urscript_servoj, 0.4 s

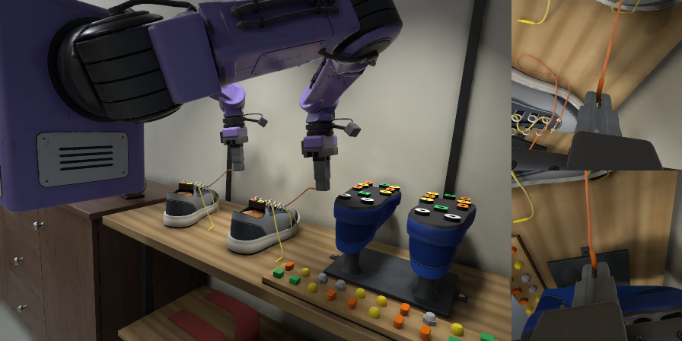R joints 114 35 55 85 -47 -93 -23, 569 -235 962, 1 -14 -99, 100 5 0, 4. L joints 127 1 27 74 -3 -60 156, 593 65 962, 6 -14 -99, 92 39 0, 3. Torso joints 753. Base. Camera -131 -578 1124, 77 61 -17, 63 -78 5
servoj([1.9940, 0.6151, 0.9633, 1.4871, -0.8138, -1.6233, -0.4028]) # right
rq_move(245) # right
servoj([2.2094, 0.0108, 0.4723, 1.2946, -0.0551, -1.0558, 2.7227]) # left
rq_move(246) # left
set_torso([0.753])
set_base([0.000, 0.000, 0.0000])

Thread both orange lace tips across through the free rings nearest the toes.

servoj([1.7897, 0.5078, 0.9156, 1.4133, -1.0121, -1.4412, -0.3796]) # right
rq_move(255) # right
servoj([2.0183, 0.0287, 0.4201, 1.3212, -0.1558, -0.7598, 2.5832]) # left
rq_move(255) # left
set_base([0.000, 0.000, 0.0001])
